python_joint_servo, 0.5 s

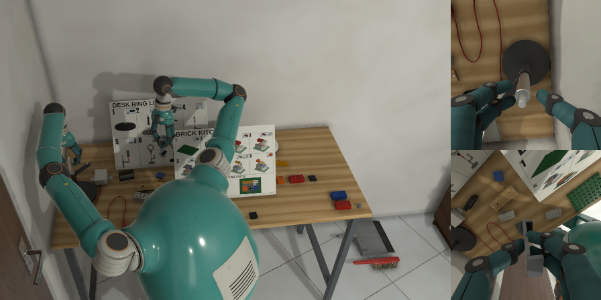R joints 95 96 -36 126 130 -100 -125, 324 -246 285, -7 19 -98, -99 -17 3, 0, tips 0 -7 145, 12 8 146, -12 8 146. L joints 124 21 -81 40 103 -95 -100, 611 -19 195, -1 -1 -100, 82 57 -2, 29, tips 0 23 145, 12 -26 146, -12 -21 147. Torso joints 420. Base. Camera -603 683 1416, 42 -62 -67, -81 -59 3
right.servo_j([1.654, 1.674, -0.624, 2.205, 2.268, -1.744, -2.175])
right.gripper.move(0.000)
right.move_thumb(0.000, -0.007, 0.145)
right.move_index(0.012, 0.008, 0.146)
right.move_middle(-0.012, 0.008, 0.146)
left.servo_j([2.159, 0.370, -1.406, 0.690, 1.801, -1.663, -1.747])
left.gripper.move(0.029)
left.move_thumb(0.000, 0.023, 0.145)
left.move_index(0.012, -0.026, 0.146)
left.move_middle(-0.012, -0.021, 0.147)
torso.move(0.420)
base.move(0.000, 0.000, 0.000)

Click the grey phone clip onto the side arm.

right.servo_j([1.654, 1.675, -0.623, 2.205, 2.269, -1.744, -2.175])
right.move_thumb(0.000, 0.019, 0.128)
right.move_index(0.012, -0.014, 0.134)
right.move_middle(-0.012, -0.016, 0.132)
left.servo_j([2.184, 0.355, -1.395, 0.638, 1.802, -1.695, -1.773])
left.move_index(0.012, -0.023, 0.147)
left.move_middle(-0.012, -0.022, 0.146)
